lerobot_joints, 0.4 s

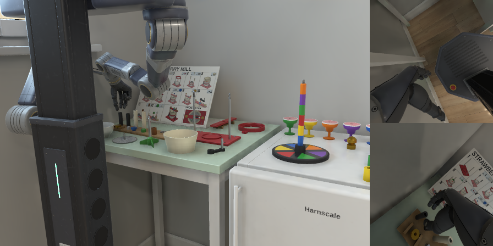R joints -43 58 -36 50 -2 -83 62, 465 259 948, 0 0 -100, 99 12 0, 33, tips 15 23 124, 23 71 125, 6 71 125, -10 40 66, -22 39 60. L joints 4 -30 0 75 0 -50 1, 86 195 578, -67 -6 -74, -74 -6 67, 96, tips 15 12 123, 21 -106 124, 4 -106 125, -13 -107 122, -28 -104 102. Torso joints 635. Base. Camera -786 -679 1218, 88 43 -23, 43 -90 -3
{"right_j1.pos": -43.4, "right_j2.pos": 58.0, "right_j3.pos": -36.0, "right_j4.pos": 50.2, "right_j5.pos": -2.4, "right_j6.pos": -83.5, "right_j7.pos": 62.4, "right_grip.pos": 35, "right_thumb_x.pos": 14.9, "right_thumb_y.pos": 22.7, "right_thumb_z.pos": 124.4, "right_index_x.pos": 23.4, "right_index_y.pos": 70.6, "right_index_z.pos": 124.9, "right_middle_x.pos": 6.0, "right_middle_y.pos": 71.0, "right_middle_z.pos": 125.4, "right_ring_x.pos": -9.5, "right_ring_y.pos": 40.3, "right_ring_z.pos": 66.1, "right_little_x.pos": -21.5, "right_little_y.pos": 39.4, "right_little_z.pos": 59.7, "left_j1.pos": 4.2, "left_j2.pos": -30.2, "left_j3.pos": -0.1, "left_j4.pos": 75.2, "left_j5.pos": 0.1, "left_j6.pos": -49.9, "left_j7.pos": 0.7, "left_grip.pos": 100, "left_thumb_x.pos": 15.0, "left_thumb_y.pos": 12.0, "left_thumb_z.pos": 123.1, "left_index_x.pos": 21.1, "left_index_y.pos": -105.6, "left_index_z.pos": 124.2, "left_middle_x.pos": 4.0, "left_middle_y.pos": -106.2, "left_middle_z.pos": 125.3, "left_ring_x.pos": -12.6, "left_ring_y.pos": -106.9, "left_ring_z.pos": 121.5, "left_little_x.pos": -28.2, "left_little_y.pos": -104.4, "left_little_z.pos": 102.2, "t1.pos": 635.0, "forward.pos": 0.0, "left.pos": 0.0, "turn_left.pos": 0.0}

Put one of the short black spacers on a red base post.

{"right_j1.pos": -43.7, "right_j2.pos": 56.8, "right_j3.pos": -36.2, "right_j4.pos": 48.6, "right_j5.pos": -2.9, "right_j6.pos": -81.2, "right_j7.pos": 63.3, "right_grip.pos": 34, "right_thumb_x.pos": 15.1, "right_thumb_y.pos": 22.7, "right_thumb_z.pos": 124.4, "right_index_x.pos": 23.9, "right_index_y.pos": 70.0, "right_index_z.pos": 125.5, "right_middle_x.pos": 6.0, "right_middle_y.pos": 71.2, "right_middle_z.pos": 125.4, "right_ring_x.pos": -9.5, "right_ring_y.pos": 40.2, "right_ring_z.pos": 66.0, "right_little_x.pos": -21.4, "right_little_y.pos": 39.5, "right_little_z.pos": 59.7, "left_j1.pos": 4.2, "left_j2.pos": -30.2, "left_j3.pos": -0.1, "left_j4.pos": 75.2, "left_j5.pos": 0.1, "left_j6.pos": -49.9, "left_j7.pos": 0.7, "left_grip.pos": 100, "left_thumb_x.pos": 15.0, "left_thumb_y.pos": 11.9, "left_thumb_z.pos": 123.1, "left_index_x.pos": 21.1, "left_index_y.pos": -105.6, "left_index_z.pos": 124.2, "left_middle_x.pos": 4.0, "left_middle_y.pos": -106.2, "left_middle_z.pos": 125.3, "left_ring_x.pos": -12.6, "left_ring_y.pos": -106.9, "left_ring_z.pos": 121.5, "left_little_x.pos": -28.2, "left_little_y.pos": -104.3, "left_little_z.pos": 102.2, "t1.pos": 634.9, "forward.pos": 0.0, "left.pos": 0.0, "turn_left.pos": 0.0}
